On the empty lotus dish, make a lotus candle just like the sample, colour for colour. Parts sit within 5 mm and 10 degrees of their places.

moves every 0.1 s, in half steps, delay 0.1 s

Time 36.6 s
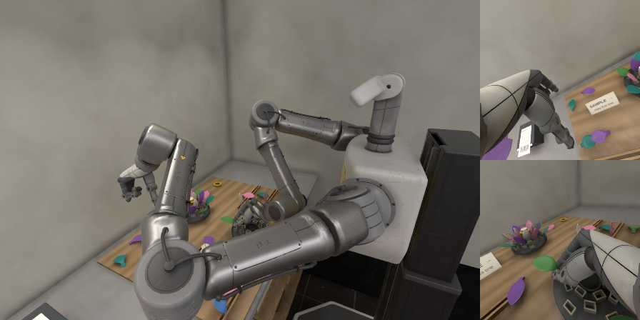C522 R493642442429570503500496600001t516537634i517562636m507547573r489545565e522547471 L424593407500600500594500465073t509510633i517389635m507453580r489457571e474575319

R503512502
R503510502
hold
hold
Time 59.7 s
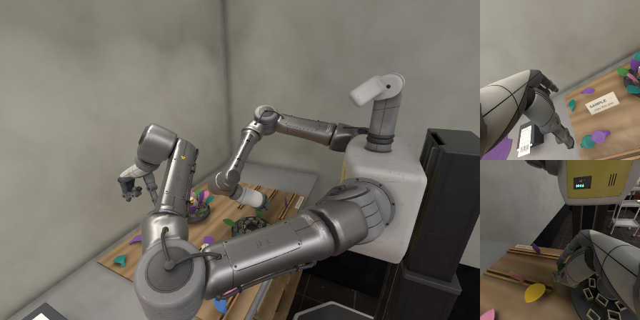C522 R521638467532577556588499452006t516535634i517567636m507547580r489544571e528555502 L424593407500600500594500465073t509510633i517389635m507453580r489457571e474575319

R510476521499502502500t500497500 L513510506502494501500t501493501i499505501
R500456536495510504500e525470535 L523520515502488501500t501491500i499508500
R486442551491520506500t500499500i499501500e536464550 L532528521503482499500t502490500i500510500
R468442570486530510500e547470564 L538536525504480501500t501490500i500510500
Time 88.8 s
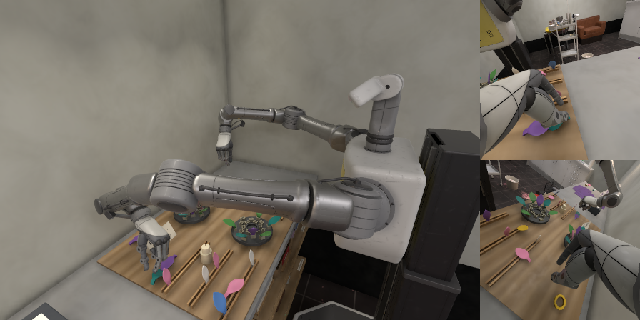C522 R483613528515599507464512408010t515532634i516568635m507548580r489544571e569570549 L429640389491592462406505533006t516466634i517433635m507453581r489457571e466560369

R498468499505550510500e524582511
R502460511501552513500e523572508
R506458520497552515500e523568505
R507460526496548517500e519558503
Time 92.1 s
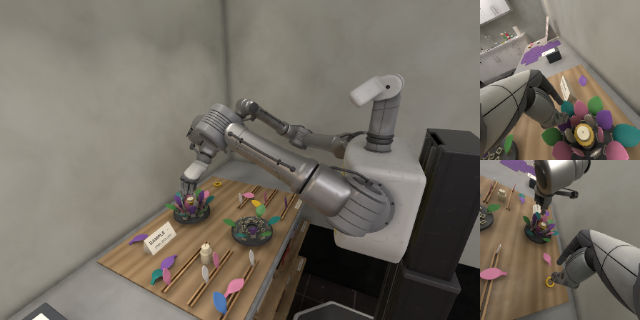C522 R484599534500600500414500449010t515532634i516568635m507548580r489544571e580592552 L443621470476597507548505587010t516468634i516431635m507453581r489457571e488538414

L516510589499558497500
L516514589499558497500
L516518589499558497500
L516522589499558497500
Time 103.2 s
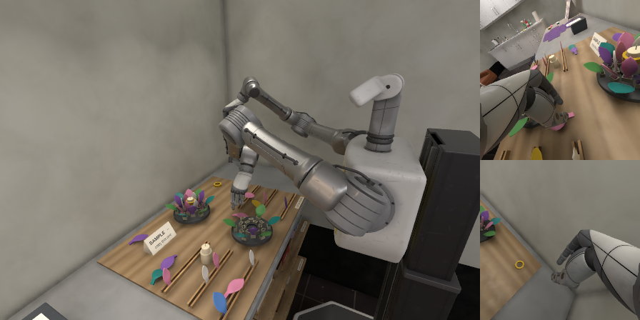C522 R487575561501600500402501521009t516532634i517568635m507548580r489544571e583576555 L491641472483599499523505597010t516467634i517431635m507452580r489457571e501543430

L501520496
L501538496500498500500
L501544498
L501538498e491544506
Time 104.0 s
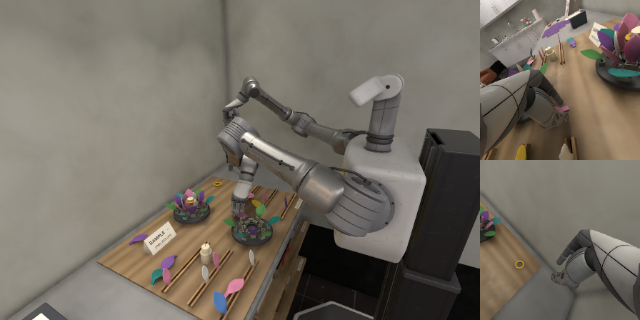C522 R487575561501600500402501521009t516532634i517568635m507548580r489544571e583576555 L491651472484599499522505597010t516467634i517431635m507452580r489457571e498553431

hold
Lt500498500i500502500
L502498497t500496500i500503500
Li500503500
Lt500496500i500504500
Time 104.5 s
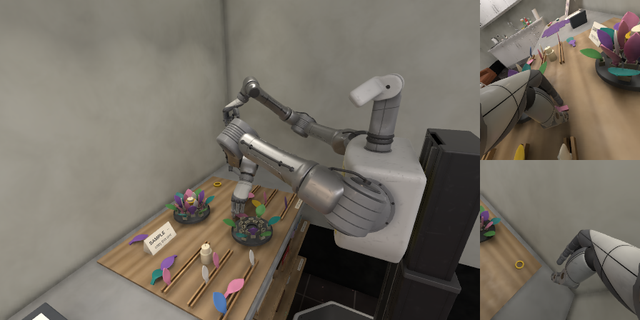C522 R487575561501600500402501521009t516532634i517568635m507548580r489544571e583576555 L491651472483599499522505597006t516465634i517433635m507452580r489457571e498553431

Lt500497500i500504500
Lt500497500i500504500
Lt500501500i500501500
Lt500497499i501504499m499501499r500500499
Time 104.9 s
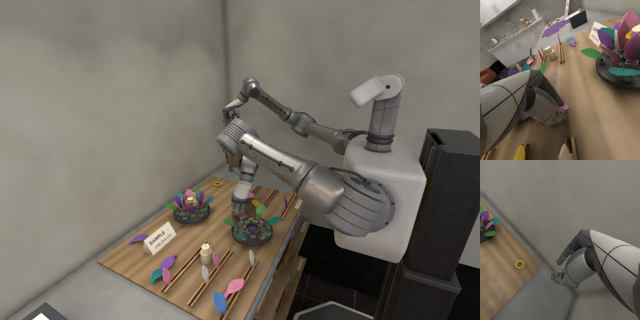C522 R487575561501600500402501521009t516532634i517568635m507548580r489544571e583576555 L491651472483599499522505597002t516462634i517436636m507452580r489457571e498553431

Lt500495498i501505498m500500496r500500497
Lt501494498
Lt500494499m500500497r500500497
Lt500495499m500500497r500500497
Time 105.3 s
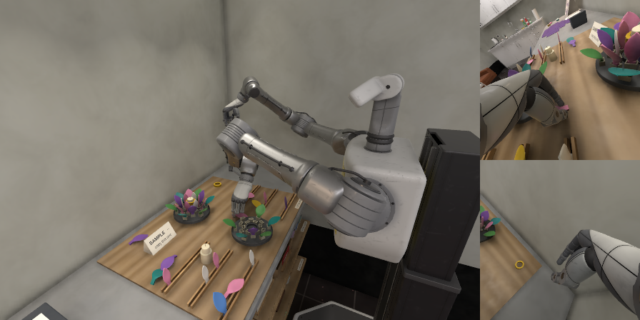C522 R487575561501600500402501521009t516532634i517568635m507548580r489544571e583576555 L491651472483599499522505597001t517462634i517437635m507452576r489457568e498553431

L501494496t500495499m500500497r500500497
L501482496t500495499m500500497r500499497
L507468490498502492500
L515458477495504478500
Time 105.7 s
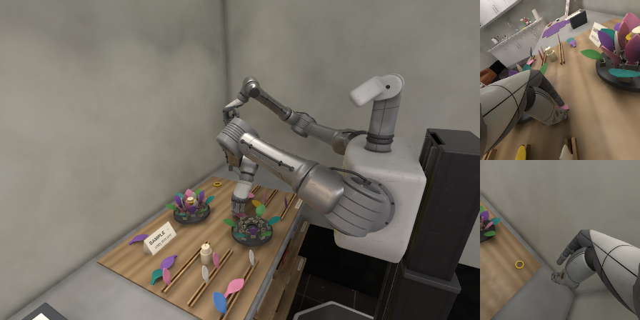C522 R487576561501600500402501521009t516532634i517568635m507548580r489544571e583576555 L491649472484599499522505597001t517462634i517437635m507452573r489456564e498551430

L524454460491508466500
L531452449488510456500
L536458442485512450500
L538472441483512446500
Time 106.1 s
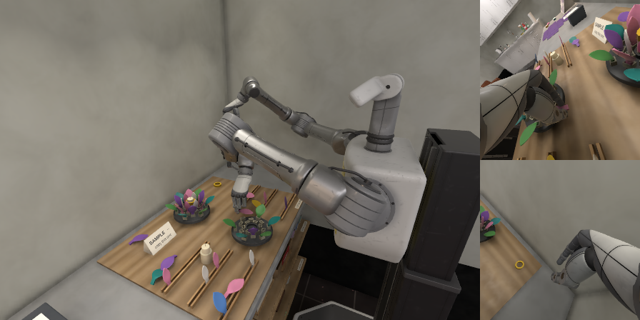C522 R487575561501600500402501521009t516532634i517568635m507548580r489544571e583576555 L498640463509599493530504595001t517461634i517437635m507452572r489455564e490546420

L540486443481514445500
L541496441478514445500
L541504441476514446500e480538487
L543506442475512448500e491532499
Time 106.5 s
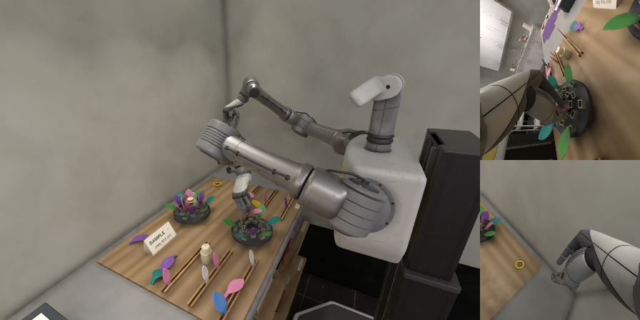C522 R487575561501600500402501521009t516532634i517568635m507548580r489544571e583576555 L507637451544587478540503591001t517461634i517437635m507452572r489455564e483552413

L541506445477512451500e497528505
L536508452480510458500e500524507
L526510464485506469500e502524511
L516514479490504482500
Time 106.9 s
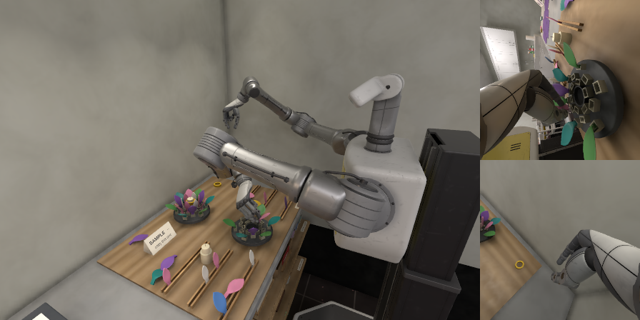C522 R487575561501600500402501521009t516532634i517568635m507548580r489544571e583576555 L516638440566564461548503587001t517461634i517437635m507452572r489455564e483556414

L507514490
hold
L501500496500500500500
hold
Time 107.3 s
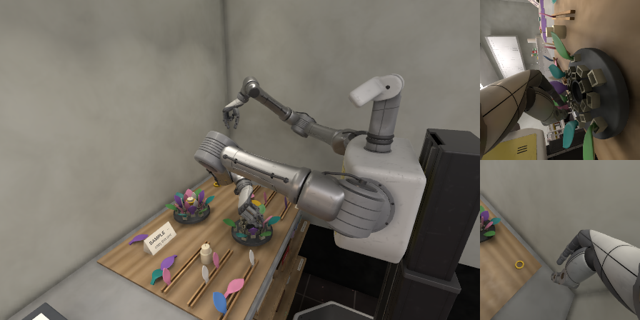C522 R487575561501600500402501521009t516532634i517568635m507548580r489544571e583576555 L517640439569559459550503587001t517461634i517437635m507452572r489455564e483558415

hold
L502506497498496496500
L501514496495492492500
L501518496497494493500
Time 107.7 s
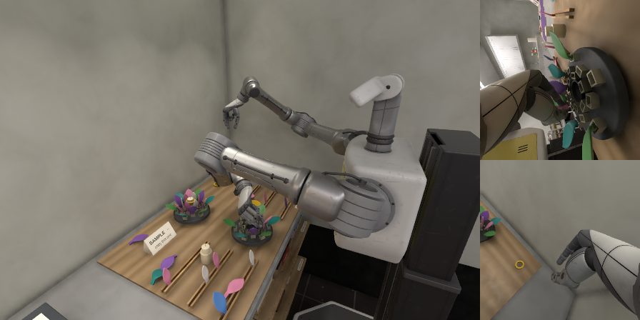C522 R487575561501600500402501521009t516532634i517568635m507548580r489544571e583576555 L518641438572557460547503588001t517461634i517437635m507452572r489455564e482561414

L499516497
L501512498
L501510498
hold
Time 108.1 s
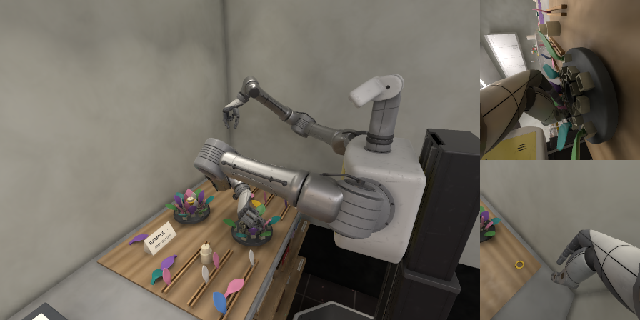C522 R487575561501600500402501521009t516532634i517568635m507548580r489544571e583576555 L518644439573556460547502588001t517461634i517437635m507452572r489455564e482564415

hold
Li500504499
Lt501495498
Lt501496499i501503500
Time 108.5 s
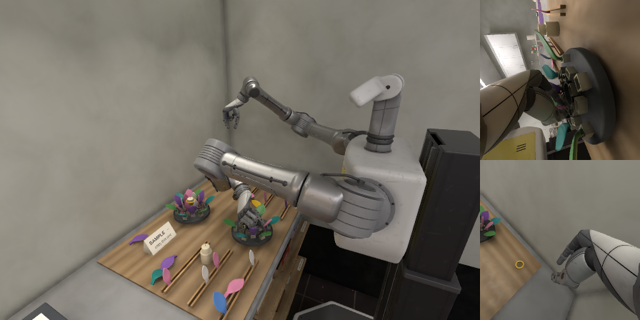C522 R487575561501600500402501521009t516532634i517568635m507548580r489544571e583576555 L517644439573556460547502588001t517461634i517437635m507452572r489455564e482564415

Lt500499500i500501500
L501500496499500497500t500501500i500500499
Li500499499
L502500497502500501500t500501500
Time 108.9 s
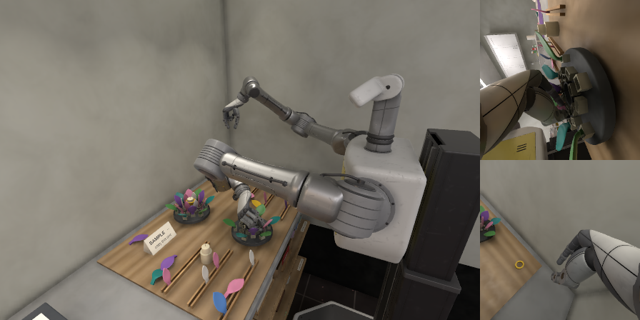C522 R487575561501600500402501521009t516532634i517568635m507548580r489544571e583576555 L517644438573555460547502588003t516463634i517436635m507452572r489455564e482564414

Lt500501500i500498500
L501500498
hold
L499496497
L493474500
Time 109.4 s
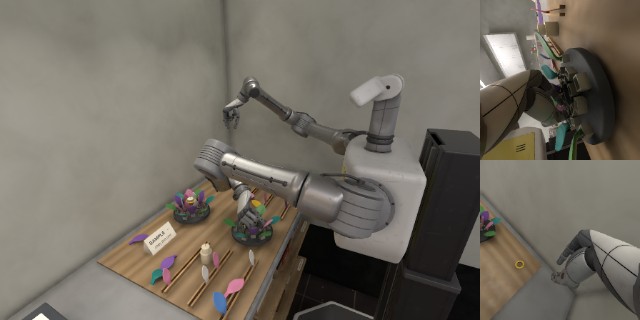C522 R487575561501600500402501521009t516532634i517568635m507548580r489544571e583576555 L517645439573556460547502588005t516464634i517434635m507452572r489455564e482564414

L492450502
L511436490t500501500m500500502r500501503
L539438477i500500501m500502504r500501505e502450489
L557454468m500502504r500501505
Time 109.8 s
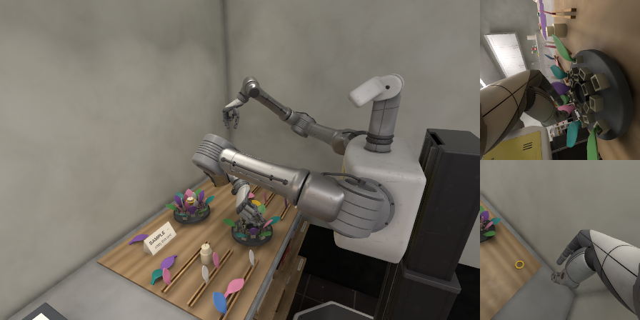C522 R487576561501600500402501521009t516532634i517568635m507548580r489544571e583576555 L518635438573556460547502588005t516465634i517434635m507453573r489456566e481555412

L561474466m500501504r500500504
L546502473
L524522485m500499502
L494522501m500499502r500500501
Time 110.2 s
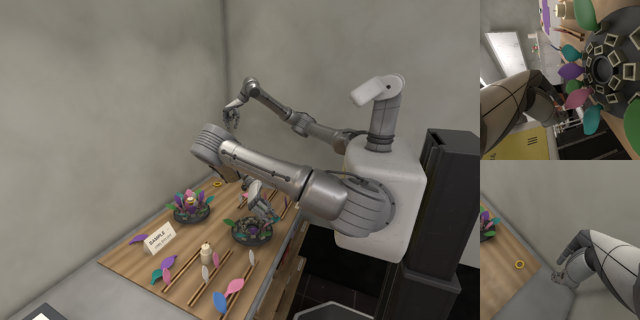C522 R487575561501600500402501521009t516532634i517568635m507548580r489544571e583576555 L529632432572556460547502588005t516465634i517434636m507454578r489457571e481553411

L473508511
L476500511
Li499500500
hold
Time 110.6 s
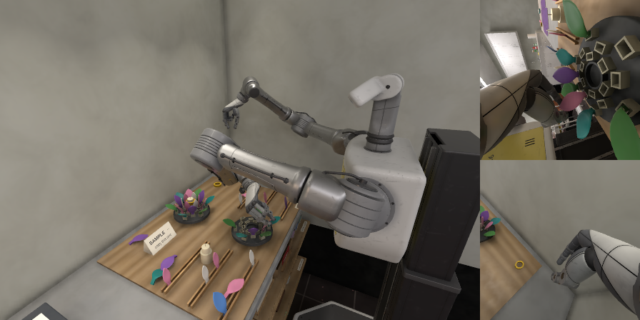C522 R487576561501600500402501521009t516532634i517568635m507548580r489544571e583576555 L525634434573556460547502588005t516465634i517434636m507453580r489457571e481555411

L502498497
hold
hold
L507490493t500503500i500497500
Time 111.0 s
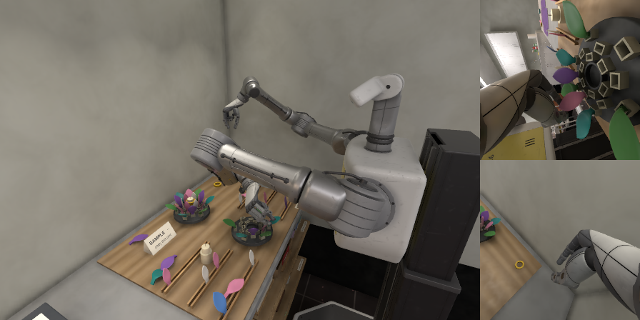C522 R487575561501600500402501521009t516532634i517568635m507548580r489544571e583576555 L525634434573556460547502588005t516465634i517434636m507453580r489457571e481555411

L517480489e504482501
L499468487503508507500
L470460487506520513500
L439468484513532520500
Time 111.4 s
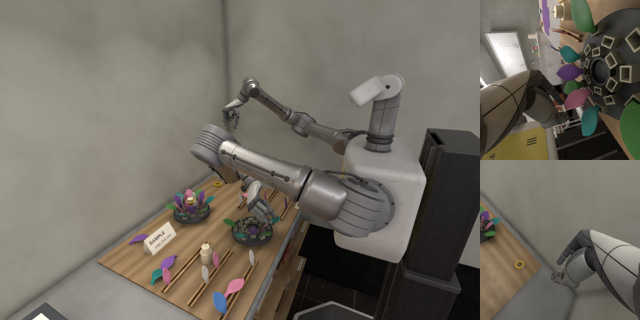C522 R487575561501600500402501521009t516532634i517568635m507548580r489544571e583576555 L525629433569559458550502587009t516468634i517431636m507453580r489457571e482548410

L419488481520542525500
L408500476523548527500
L407504475525550528500e508446474
L407504475529550526500e504444462
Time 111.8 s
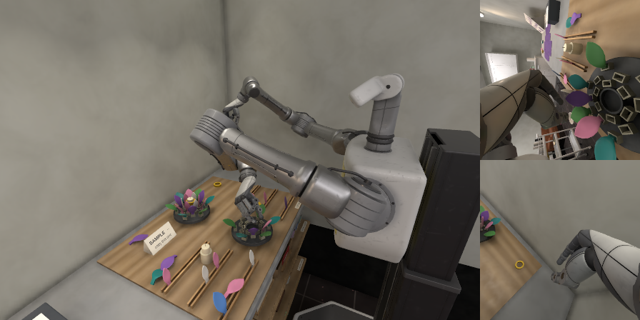C522 R487576561501600500402501521009t516532634i517568635m507548580r489544571e583576555 L507628428545574451573502569009t515468634i517431636m507453580r489457571e484537405

L408504473530550524500
L404506471533550522500
L403506470536552519500
L403506470535550516500
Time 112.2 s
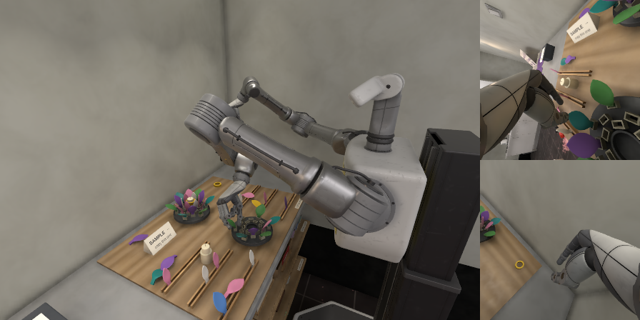C522 R487575561501600500402501521009t516532634i517568635m507548580r489544571e583576555 L486630424516590458592502540009t515468634i517431636m507453580r489457571e482527391

L403506470537550512500
L404508468538550508500
L402510467539550506500e484502353
L400512466538548504500e490516343
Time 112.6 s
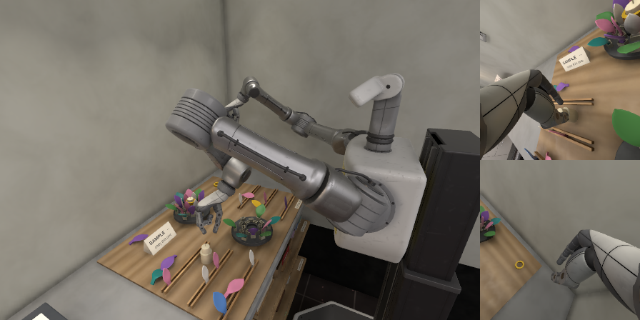C522 R487575561501600500402501521009t516532634i517568635m507548580r489544571e583576555 L465632419499598480600503507009t515468634i517431636m507453580r489457571e478524364

L399512468539548499500e498530339
L404518468538546496500e504542352
L411524468534544496500
L433528475527532496500
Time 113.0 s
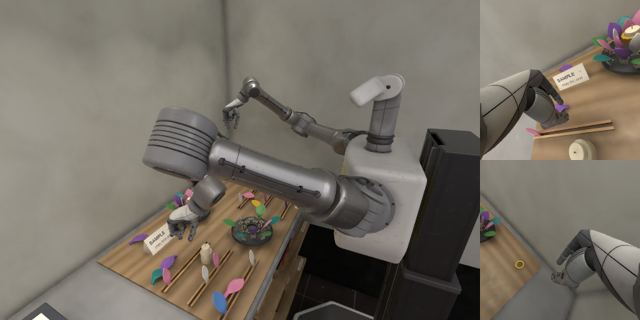C522 R487575561501600500402501521009t516532634i517568635m507548580r489544571e583576555 L445636414498600506597503474009t515468634i517431636m507453580r489457571e479531335

L458528484516518498500
L483520493507508500500
L495508497504504501500
hold
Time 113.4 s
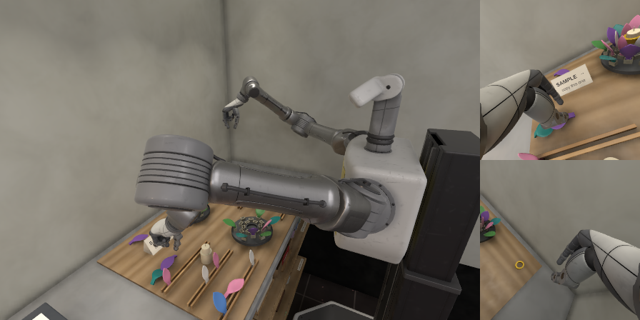C522 R487575561501600500402501521009t516532634i517568635m507548580r489544571e583576555 L438641412501599515593504463009t515468634i517431636m507453580r489457571e478535330

hold
hold
L503500499
L503506499
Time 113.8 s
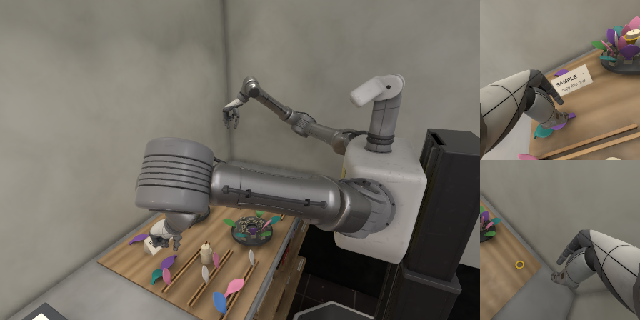C522 R487575561501600500402501521009t516532634i517568635m507548580r489544571e583576555 L437640411501599517593505463009t515468634i517431636m507453580r489457571e478536329

L503524499504502498500
L501540498507502497500
L501544498
L502538497
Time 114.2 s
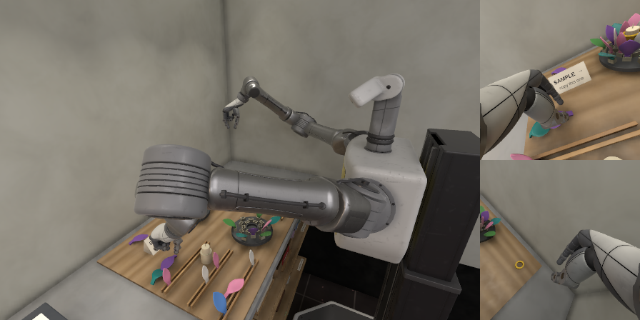C522 R487575561501600500402501521009t516532634i517568635m507548580r489544571e583576555 L438646412503598519592505462009t515468634i517431636m507453580r489457571e476541329

L503524499
L503514499
hold
L501500498
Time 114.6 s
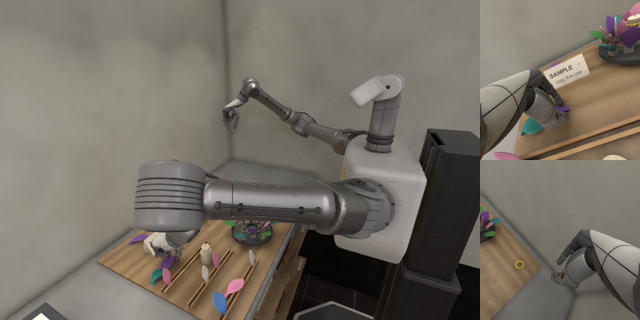C522 R487575561501600500402501521009t516532634i517568635m507548580r489544571e583576555 L438651412503598519592505462009t516468634i517431636m507453580r489457571e475544330

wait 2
Lt500497500i500504500
Lt501495500i500506500
Li501507500
Lt501495500i501507500
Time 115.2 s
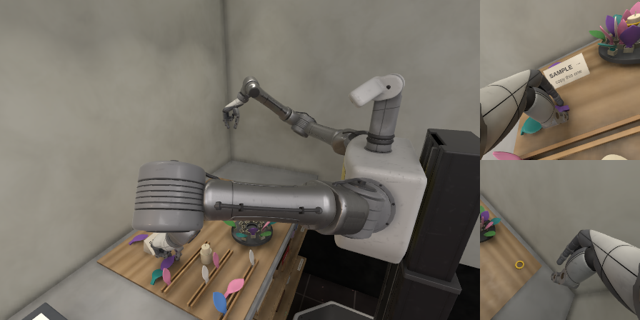C522 R487575561501600500402501521009t516532634i517568635m507548580r489544571e583576555 L438651412503598519592505462004t516465634i517436636m507453580r489457571e475544330

Lt501495500i501507500
Lt500497499i500504499
Lt500494498i501507497m500500498r500500498
Li501507497m500500496r500500497
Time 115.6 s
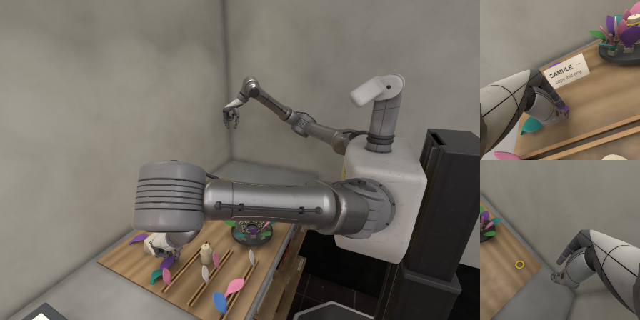C522 R487575561501600500402501521009t516532634i517568635m507548580r489544571e583576555 L438651412503598519592505462001t516464635i517440637m507453580r489457571e475544330

Li501504497r500500497
Lt501493498i501503498m500500497r500500497
L504496498t501493498m500500497r500500497
L503486499
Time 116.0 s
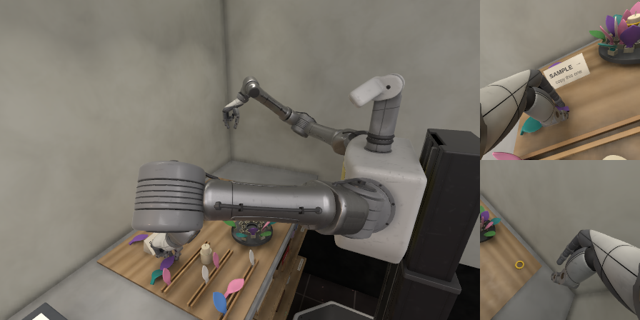C522 R487575561501600500402501521009t516532634i517568635m507548580r489544571e583576555 L438651412503598519592505462001t516464634i518440636m507453575r489456567e475544330

L508474503499494502500t500496499i500504498m500499498r500499498
L524464511494480501500e500478522
L542456520489466502500e495472544
L558448528483452503500e491466576
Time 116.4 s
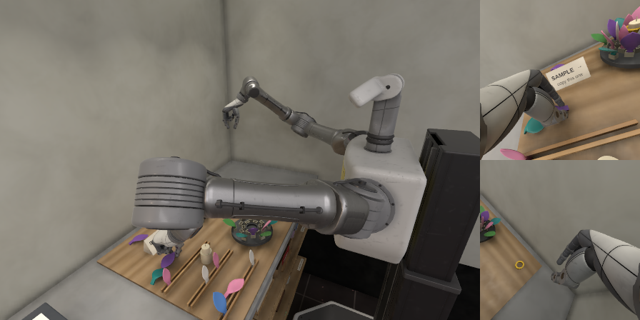C522 R487575561502600501402501521009t516532634i517568635m507548580r489544571e583576555 L440646413501598517595505470002t516464634i517439635m507452573r489456565e476540332

L566444534481444504500m500500501e490460603
L570446536477440502500
L570450536477440499500t501495499i501506499
L572458535477438495500t501494498m500500499
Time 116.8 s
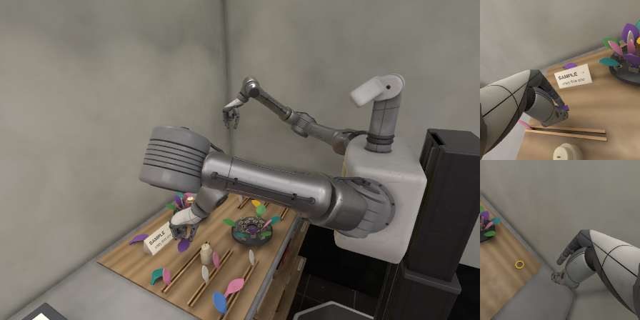C522 R487575561501600500402501521009t516532634i517568635m507548580r489544571e583576555 L453635419495600504599505509002t516464634i517439635m507452574r489455565e474532354

L571466534478438493500t500494498i501506498
L568474535478438490500r500499499
L568482535479438489500t500495499m500500499
L569488533481438485500e510522598
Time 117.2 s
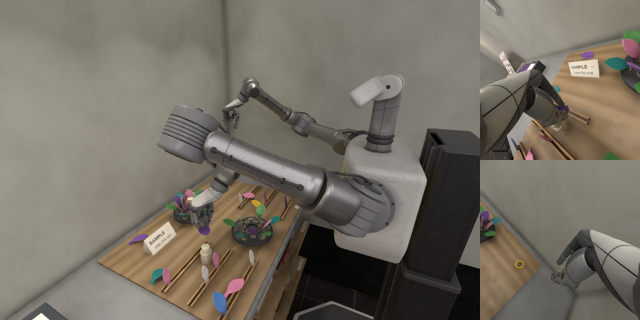C522 R487575561501600500402501521009t516532634i517568635m507548580r489544571e583576555 L467629426502599488586505550002t516463634i517439636m507452573r489455564e476532377

L567494532484438485500
L566498531485438483500
L566502531486438481500e507532562
L564506530490438479500e508526550
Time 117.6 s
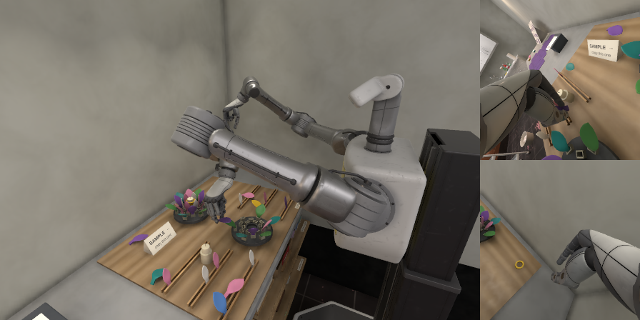C522 R487575561501600500402501521009t516532634i517568635m507548580r489544571e583576555 L481627432519596481557505582002t516464634i517440635m507452572r489455564e477537392

L565508528493436478500e500534533
L566512527495436478500
L565514526497436479500
L565518526500436478500
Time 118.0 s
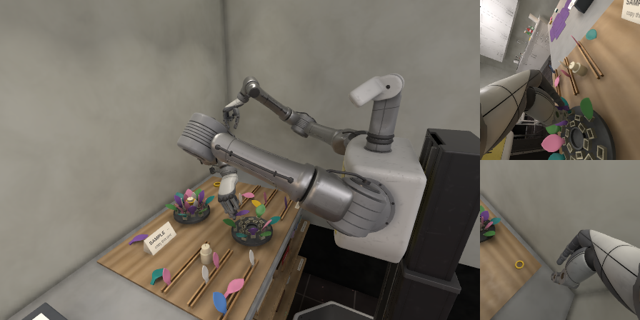C522 R487575561501600500402501521009t516532634i517568635m507548580r489544571e583576555 L496629439539592489517504598002t516464634i517440635m507452572r489455564e476545396

L566522524503436478500
L566526524505438477500
L562528522507440478500
L556526517508446481500
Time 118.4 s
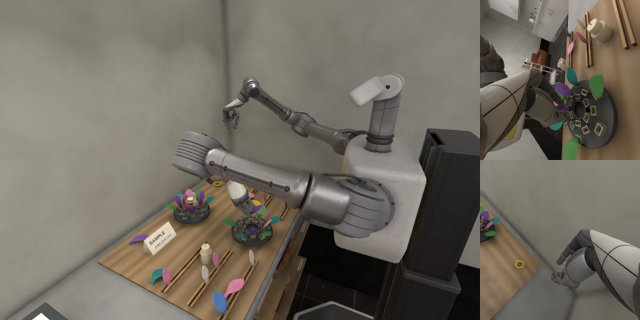C522 R487575561501600500402501521009t516532634i517568635m507548580r489544571e583576555 L509634445551585510474504596002t516464634i517440635m507452572r489455564e471555390

L544524512508456484500
L529522510505472489500
L516518505504484493500t501493498
L506510502t500495499i500504499
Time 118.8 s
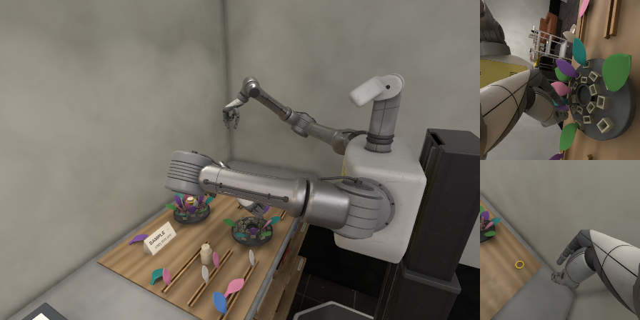C522 R487575561501600500402501521009t516532634i517568635m507548580r489544571e583576555 L517639449554580527450504587002t516464634i517440635m507452572r489455564e468562384

hold
Lm500500501r500501501
hold
L502500497501498498500
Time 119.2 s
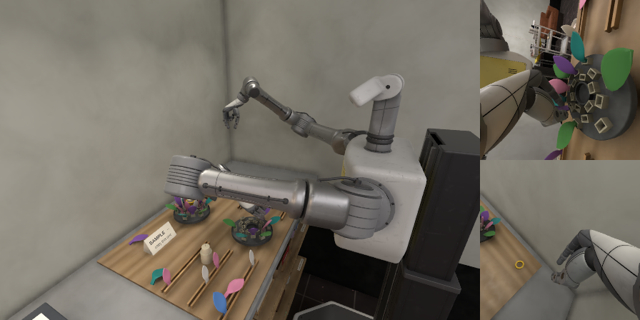C522 R487575561501600500402501521009t516532634i517568635m507548580r489544571e583576555 L518640449554579529449504586002t516463634i517439636m507452572r489455564e468563383

L503502495505494492500
L504506493506492487500
L502508494505494489500
L501510496
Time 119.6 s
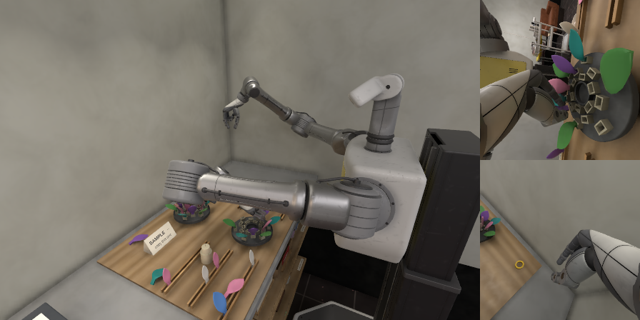C522 R487575561501600500402501521009t516532634i517568635m507548580r489544571e583576555 L518640449557575533446505584002t516463634i517439636m507452573r489455565e467566380

L501512498
L502514497
L501512496
L499510497
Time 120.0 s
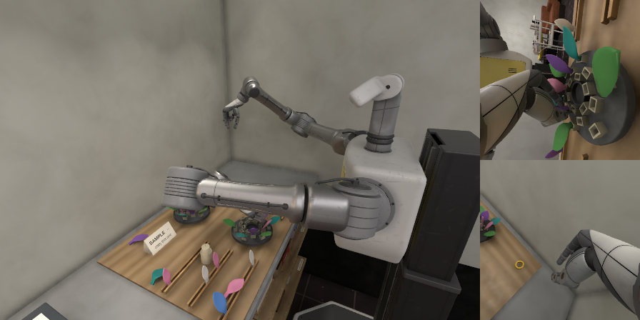C522 R487575561501600500402501521009t516532634i517568635m507548580r489544571e583576555 L518643449558574534445505584002t516463634i517439636m507452573r489455565e467569379

L499504497
hold
hold
Lt500496499i501504499
